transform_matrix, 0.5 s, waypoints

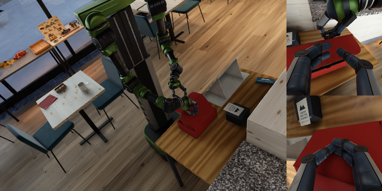R 559 3 995, 26 43 -86, 10 -90 -42, 0, tips 0 -4 145, 12 5 146, -12 4 146. L 434 3 1046, 86 -28 -42, -31 -95 0, 12, tips 0 13 145, 12 -15 146, -12 -16 146. Base. Camera 1295 -564 2102, -70 25 -66, 56 77 -30
right matrix: 0.960 0.099 0.260 0.559 -0.024 -0.902 0.431 0.003 0.277 -0.420 -0.864 0.995; gripper: 0.000; thumb: 0.000 -0.004 0.145; index: 0.012 0.005 0.146; middle: -0.012 0.004 0.146
left matrix: 0.400 -0.306 0.864 0.434 -0.132 -0.952 -0.276 0.003 0.907 -0.004 -0.422 1.046; gripper: 0.012; thumb: 0.000 0.013 0.145; index: 0.012 -0.015 0.146; middle: -0.012 -0.016 0.146
base: 0.000 0.000 0.000

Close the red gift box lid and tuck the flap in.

right matrix: 0.960 0.098 0.262 0.558 -0.026 -0.901 0.432 0.003 0.278 -0.422 -0.863 0.994; thumb: 0.000 -0.002 0.144; index: 0.012 0.003 0.145; middle: -0.012 0.003 0.146
left matrix: 0.400 -0.322 0.858 0.450 -0.138 -0.947 -0.292 -0.016 0.906 -0.002 -0.423 1.044; gripper: 0.015; thumb: 0.000 0.016 0.145; index: 0.012 -0.016 0.147; middle: -0.012 -0.015 0.147
